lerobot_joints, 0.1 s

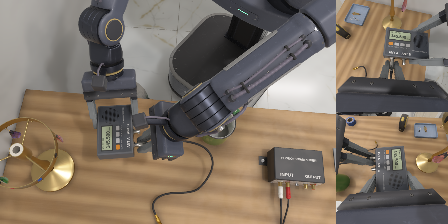R joints -25 60 -17 63 23 33 133, 693 34 121, 43 41 -80, 70 -71 2, 80. L joints 4 53 13 66 -13 39 -40, 694 120 119, 40 -36 -84, -71 -71 -3, 13. Torso joints 492. Camera 803 275 815, -28 -22 -94, -64 77 1
{"right_j1.pos": -24.6, "right_j2.pos": 60.5, "right_j3.pos": -17.0, "right_j4.pos": 62.5, "right_j5.pos": 23.1, "right_j6.pos": 32.9, "right_j7.pos": 133.2, "right_grip.pos": 73, "left_j1.pos": 4.2, "left_j2.pos": 52.6, "left_j3.pos": 13.0, "left_j4.pos": 65.8, "left_j5.pos": -12.9, "left_j6.pos": 38.9, "left_j7.pos": -39.8, "left_grip.pos": 12, "t1.pos": 491.6}

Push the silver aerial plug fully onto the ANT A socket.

{"right_j1.pos": -24.0, "right_j2.pos": 60.3, "right_j3.pos": -15.5, "right_j4.pos": 62.5, "right_j5.pos": 23.2, "right_j6.pos": 33.9, "right_j7.pos": 131.4, "right_grip.pos": 64, "left_j1.pos": 7.6, "left_j2.pos": 56.6, "left_j3.pos": 17.7, "left_j4.pos": 57.9, "left_j5.pos": -7.8, "left_j6.pos": 48.6, "left_j7.pos": -41.8, "left_grip.pos": 0, "t1.pos": 491.7}
